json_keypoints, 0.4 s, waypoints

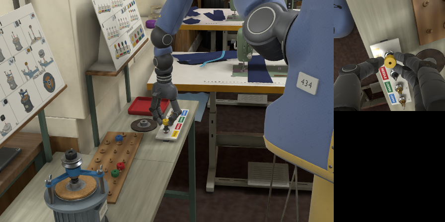R 45 -778 81, -1 -1 -100, 33 -94 1, 19, tips 0 -22 177, 15 19 178, -15 19 178. Base. Camera 1063 538 936, -55 -71 -44, -78 63 -4
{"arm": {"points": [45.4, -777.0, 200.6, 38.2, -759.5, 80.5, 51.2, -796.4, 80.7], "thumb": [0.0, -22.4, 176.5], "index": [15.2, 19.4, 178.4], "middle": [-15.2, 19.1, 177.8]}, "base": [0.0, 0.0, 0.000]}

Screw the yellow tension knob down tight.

{"arm": {"points": [43.5, -778.9, 200.3, 23.1, -763.6, 80.3, 62.9, -794.8, 80.2], "thumb": [0.0, -28.3, 176.5], "index": [15.2, 26.4, 178.2], "middle": [-15.2, 25.9, 177.8]}}
